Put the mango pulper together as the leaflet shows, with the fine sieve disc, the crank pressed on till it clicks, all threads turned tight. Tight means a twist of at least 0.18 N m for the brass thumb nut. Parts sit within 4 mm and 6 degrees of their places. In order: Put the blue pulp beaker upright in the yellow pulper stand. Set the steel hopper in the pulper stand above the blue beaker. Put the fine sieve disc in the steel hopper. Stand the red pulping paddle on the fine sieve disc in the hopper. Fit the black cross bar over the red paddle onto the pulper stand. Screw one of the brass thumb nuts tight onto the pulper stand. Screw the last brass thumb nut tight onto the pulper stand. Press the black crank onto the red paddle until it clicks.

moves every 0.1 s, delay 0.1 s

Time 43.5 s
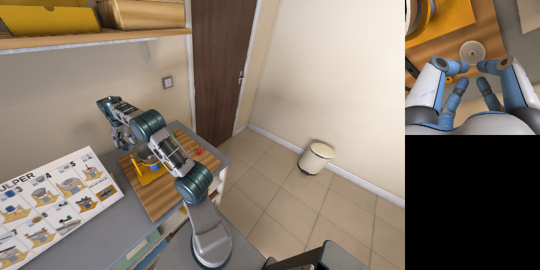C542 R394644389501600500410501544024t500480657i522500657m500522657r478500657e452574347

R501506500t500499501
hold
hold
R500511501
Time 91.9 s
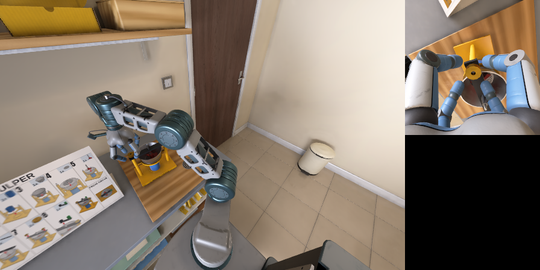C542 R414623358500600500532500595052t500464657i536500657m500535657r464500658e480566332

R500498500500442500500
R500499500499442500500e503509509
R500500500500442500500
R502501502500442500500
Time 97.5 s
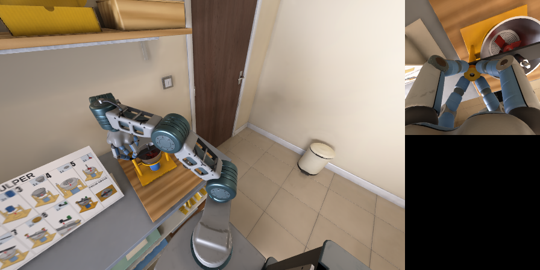C542 R414625358500600500591500458023t500478657i521500657m500520657r480500658e477569330

hold
hold
R500499499500499500500t500506498i490500496m499491496r512500495
Rt500502499i496500498m500497498r504500498
R500500500500498500500t500499500i501500500m500501500r499500500
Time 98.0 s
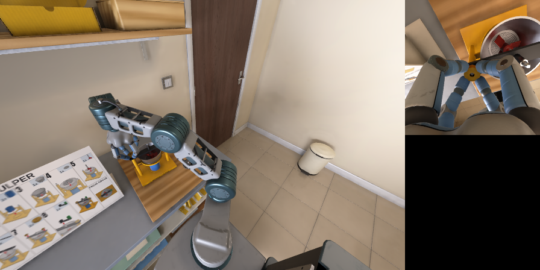C542 R414625358500600500591500458024t500477658i522500657m500520657r479500658e476568330

R500499500500495500500t500497500i503500500m500503500r497500500
R500498499500485500500t500495500i505500500m500505500r495500500
R500496500500474500500t500487500i514500500m500514500r485500499
R500496501500460500500t500490500i512500500r487500499
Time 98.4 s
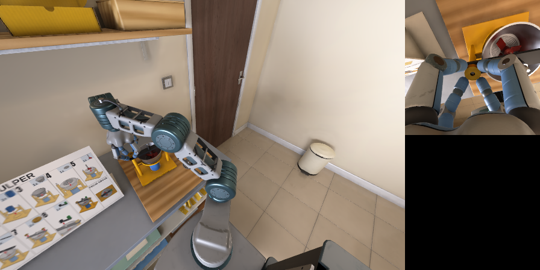C542 R414624358500600500598500479037t500471658i528500658m500526657r473500658e477567331

R500497500500448500500i507500500r491500499
R500498500500443500500i502500500r497500500
R500499500500442500500
R499499501499441501500
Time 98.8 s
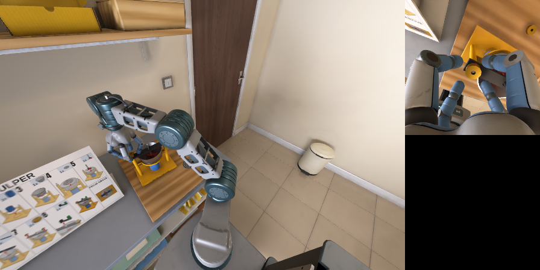C542 R414623358500600500588499548052t500465658i535500658m500535657r464500657e480566332

R500499501499441500500
R501499501500442500500
R500499501500442500500
R500501500500442500500
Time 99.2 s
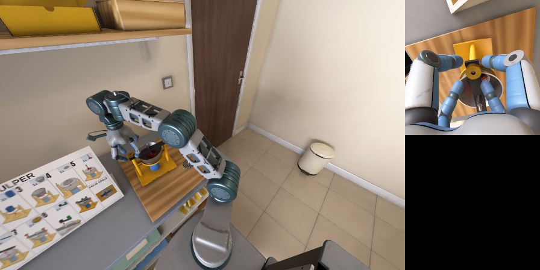C542 R414623358500600500519500598052t500465658i535500658m500536657r464500658e481567334

R500502500500442500500
R500501500499442500500
R500501500499442500500
R499501499500442500500e499498502
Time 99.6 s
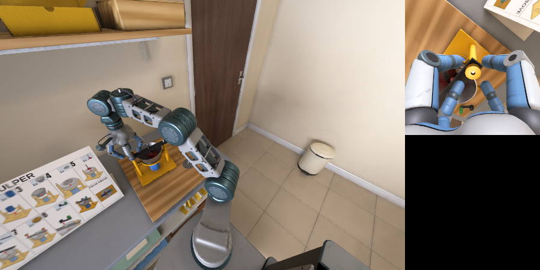C542 R414623358500600500437500578052t500465658i535500658m500536657r464500658e481567337

R500500500500442500500
R501499500500442500500
R499501500500442499500
R500501500500442499500
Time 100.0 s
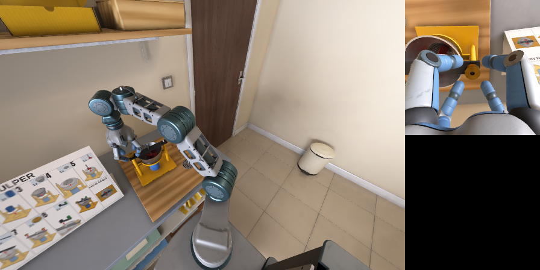C542 R414623358499600500400499502052t500465658i535500658m500536657r464500658e480567339

R500500500500442500500
R500500500500442500500
R500500500500442499500
R500500500500442499500
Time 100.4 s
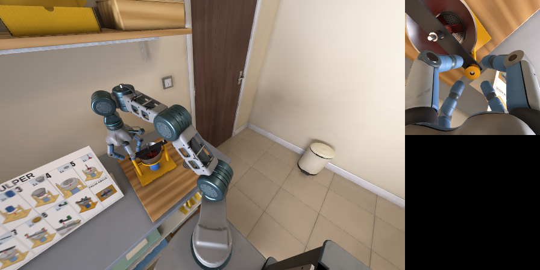C542 R414623358500600500435500424052t500465658i535500658m500536657r464500658e476567342

R500501500500442500500t500505500i495500500m500496500r505500500e497500502
R500502500500442500500e500501501
R501502500500444500500t500505500i495500500m500496500r505500500e500501501
R500503500500453500500t500503500i496500500m500496500r504500500e501502501
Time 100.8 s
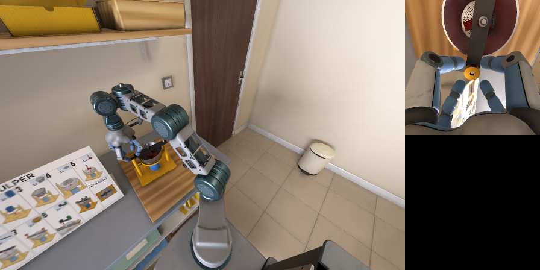C542 R414623358500600500515500401045t500469658i531500658m500533657r468500658e474567343

R500504500500466500500t500502499i497500499m500498499r503500499e503503500
R501502500500482500500t500505498i493500497m500494498r508500497
Rt500502499i498500499m500499499r502500499
Rt500503499i494500498m500495499r505500498
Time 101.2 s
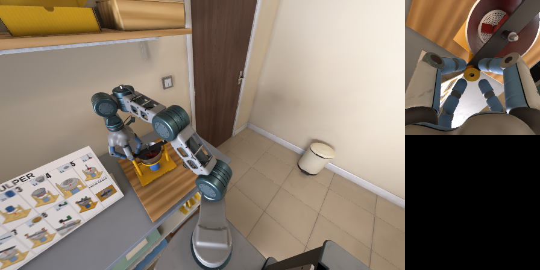C542 R414625358500600500555500416036t500473656i526500656m500528656r474500656e474568343

Rt500505498i492500497m500492497r508500497
Rt500502502i499500502m500499502r501500502
Rt500500502i504500502m500500502r499500502
R500500500500503500500t500495502i506500502m500501503r494500502
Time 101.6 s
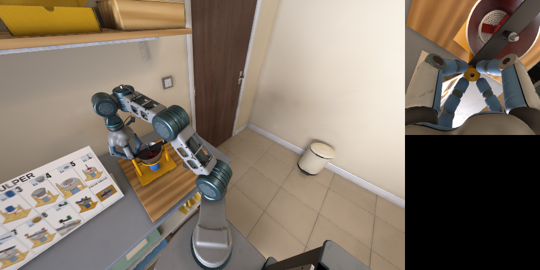C542 R414625358500600500554500416029t500476657i523500656m500524656r477500656e474568343

R500500500500513500500m500497501
R500500500500525500500m500496500
R500499500500540500500m500495500
R500500500500552500500m500495500
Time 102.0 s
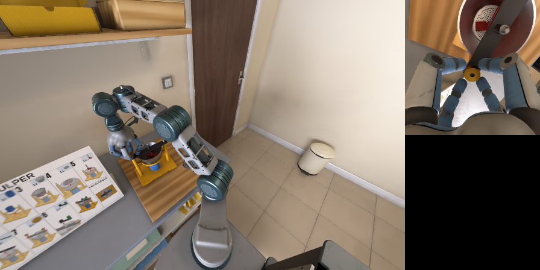C542 R414625358500600500530500405032t500472658i528500657m500522657r472500657e475568343

R500500500500557500500t500502499i499500499m500498499r502500499
R500500500501559500500t500505498i494500498m500494497r506500498
R500500500501559500500t500508497i489500496m500490494r511500496
R500499500500559500500t500507497i489500496m500488494r511500496
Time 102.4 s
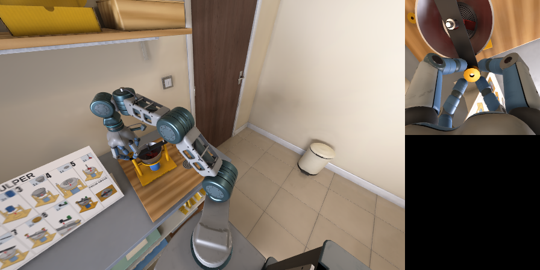C542 R414625358500600500448500415027t500475656i525500656m500521657r475500656e479568340

R500499501500559500500t500505498i492500497
R500499501500558500500m500489495
R501499501501558501500
R501499501501559500500i495500498
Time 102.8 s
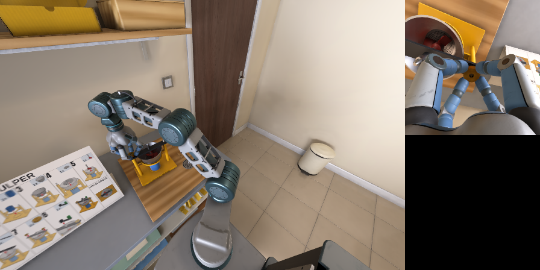C542 R414625358500600500400500496024t500477656i521500655m500520657r477500655e482569336

R501499501500559500500
R501499501500559500500
R502499500500559500500
R502499500500559500500
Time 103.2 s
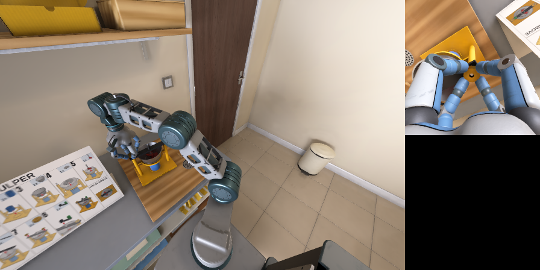C542 R414625358500600500426500567024t500477656i521500655m500520657r477500655e481568334

R502499499500558500500
R502499499500558500500e502499499
R501499499500559500500i494500497
R501499498500559500500
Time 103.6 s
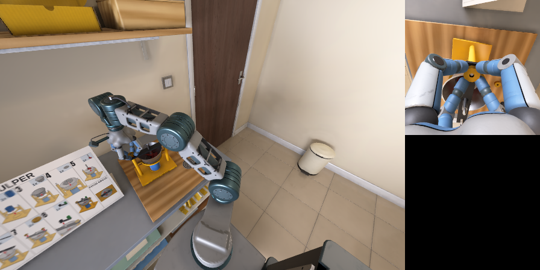C542 R414624358500600500505500600024t500477656i521500655m500520657r478500655e480569332

R501499498500558500500
R501499498500558500500
R500499498500558499500e500497499
R500499498500559499500r506501498e508498503
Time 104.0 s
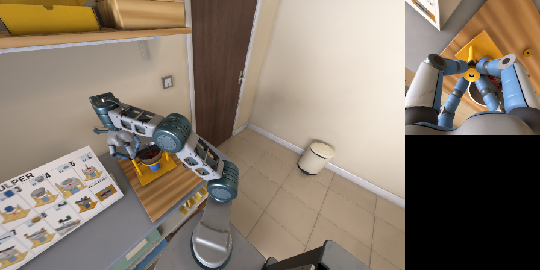C542 R414625358500600500586500551024t500477656i521500655m500520657r478500655e478569331

R500499498500559500500i494501498m500488495r506501498e509498504
R499499498500557500500i494501498e497500499
R499499499500546500500i494501498r506501498
R499500499500533500500i494501498r507501497
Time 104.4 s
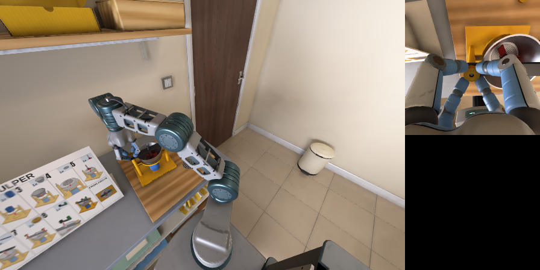C542 R414625358500600500596500473024t500477656i521500655m500520657r478500656e478569331

R499499499501518500500i494501497m500488494r507501497e492499497
Ri494501497r507501497
Ri494501497m500489494r507501497
Ri494501497r506501497
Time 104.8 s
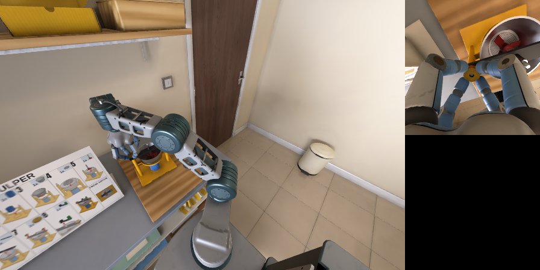C542 R414625358500600500590500457024t500477656i521500655m500520657r478500656e477569330

Rt500503499i495501498m500491496r505501498
R499499499500498500500t500501500i498500499m500497499r502500499
Rt500499500i501500500m500501500r499500500
R499499499500497500500t500497500i503500500m500503500r497500500
R499499499500494500500t500495500i505500500m500505500r495500500
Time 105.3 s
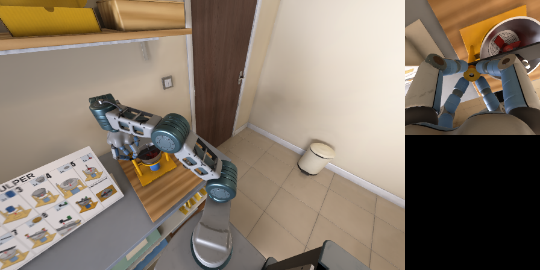C542 R414625358500600500591500458026t500476656i522500655m500521657r477500656e476569330

R499498500500485500500t500490501i512500501m500515500r490500501
R500497500500474500500t500492501m500513500r490500501
R500497500500459500500m500509500
R500497500500448500500t500498501i503500501r496500501
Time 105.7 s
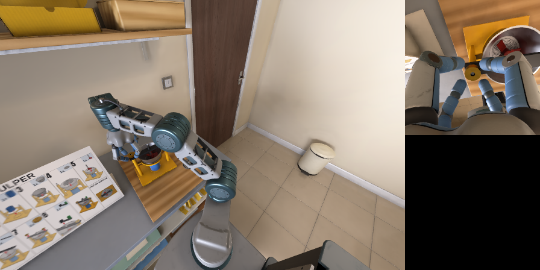C542 R414624358500600500598500479046t500467657i532500656m500532657r469500657e478568331

R500498501499443500500
R500499501499442500500
R500499500500442501500
R500499500500442501500
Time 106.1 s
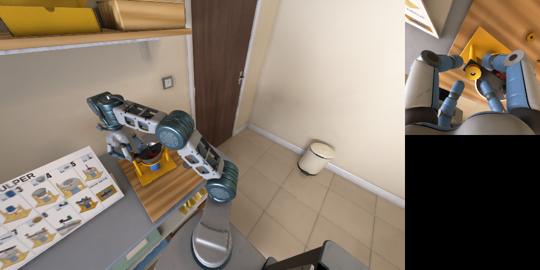C542 R414624358501600500582500557052t500465658i535500657m500535657r465500658e480567332

R500498501500442500500
R500499502500442500500
R500501500500442500500
R500501499500442500500
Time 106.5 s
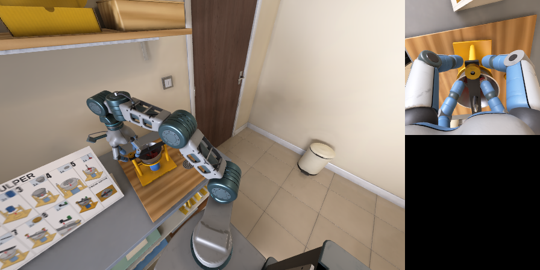C542 R414623358500600500509500600052t500465658i535500657m500536657r465500658e481568335

R500501499500442500500
R500501500499442499500
R500501500499442499500
R499501499500442500500
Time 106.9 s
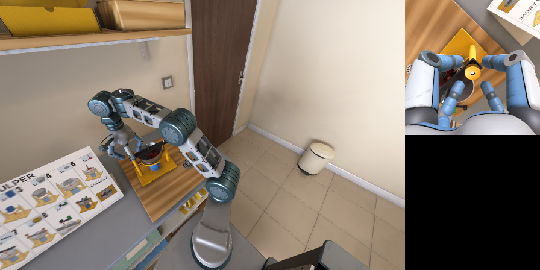C542 R414623358500600500430500571052t500465658i535500657m500536657r465500658e480568338

R501500500500442500500e497501504
R501500500500442500500
R499500499500442500500
R499500500500442499500
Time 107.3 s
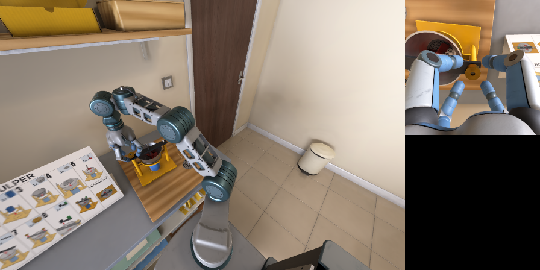C542 R414624358499600500402499481052t500465658i535500657m500536657r465500658e478568341

R500500500500442499500
R500501500500442500500
R501501500500442500500e495500503
R501500500500442499500t500506500i495500500m500495500r505500500e498499500
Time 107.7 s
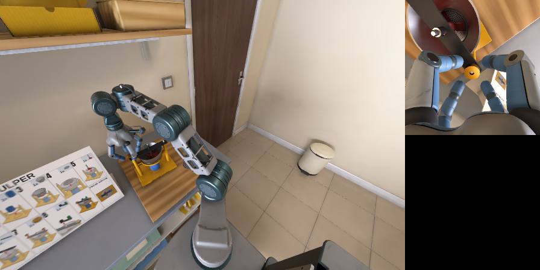C542 R414624358499600500443500418052t500465658i535500657m500536657r465500658e475568343

R500500500500442499500e499499499
R499502500500443500500t500505500m500495500r505500500e501502500
R500504500500453500500t500502499m500498499r502500499
R501503500500467500500t500505498i494500498m500493498r507500498e499505502
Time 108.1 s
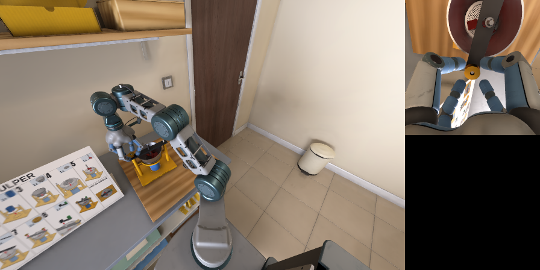C542 R414624358500600500525500403042t500471658i531500657m500531657r469500658e474568343

R500502500500482500500t500502499i498500499m500498499r503500499
R500501500t500504499i495500498m500494498r506500498
Rt500505498i492500497m500492497r509500497
Rt500506498i491500497m500491497r509500497
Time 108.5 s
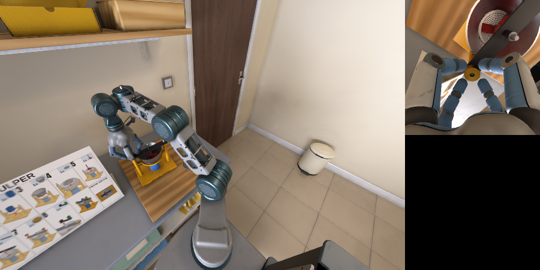C542 R414625358500600500554500416032t500475656i526500656m500526656r475500656e474569344

Rt500501501i500500502m500500502r500500502
Rt500496502i506500503m500506503r495500503
R500500500500503500500t500499501i501500501m500501501r501500500
R500500500500513500500t500505498i492500497m500493497r508500497
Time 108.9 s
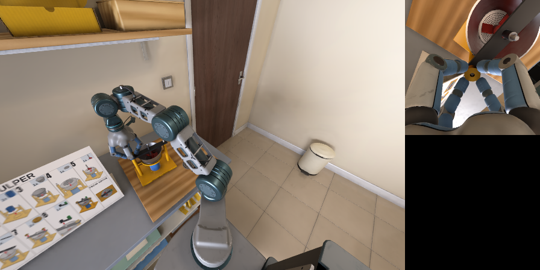C542 R414625358500600500554500416029t500476656i525500656m500524656r477500656e474569344

R500500500500525500500t500507497i489500495m500489495r511500495
R500499500500540500500m500491497
R500499500500552500500t500505498i493500497
R501499499500558500500r508500497
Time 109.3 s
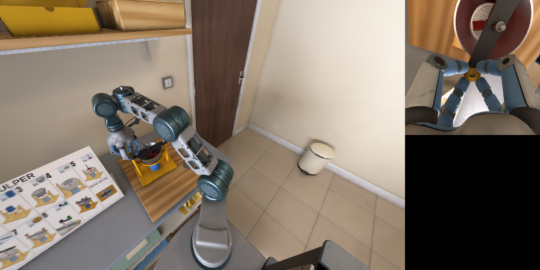C542 R414625358500600500520500402024t500478656i522500655m500521655r479500655e475569343

R501499499501559500500
R501499500501558500500m500494497
R501499499500558500500r509500496
R501499499500559500500
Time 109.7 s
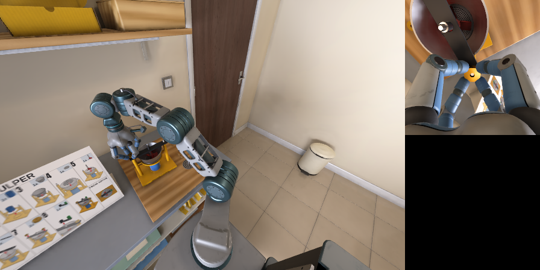C542 R414625358500600500438500421024t500478656i522500655m500521655r479500656e479569340

R500499499500559500500
R500499499501559500500
R500500499501558500500
R501499499500558500500
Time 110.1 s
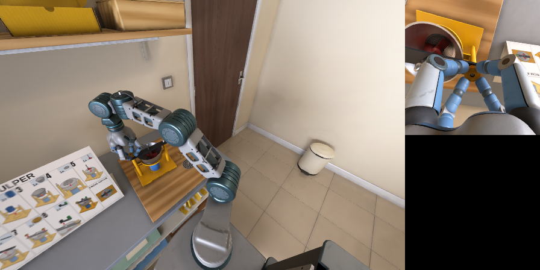C542 R414625358500600500400500498024t500478656i522500655m500521655r479500656e481569337

R500499499500559500500e501498495
R500499499500559500500
R500499499500558500500e500500500
R500499498500558500500e500500503
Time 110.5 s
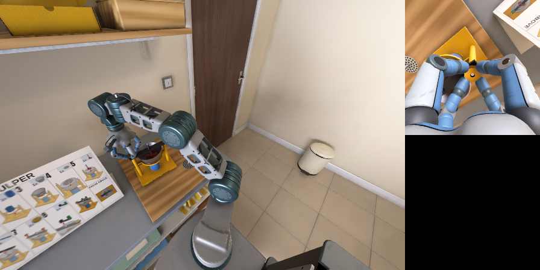C542 R414625358500600500443500582024t500478656i522500655m500521655r479500656e481568334

R500499499500558500500e500501502
R500499499500559500500
R499499499500559500500
R499499499500559500500
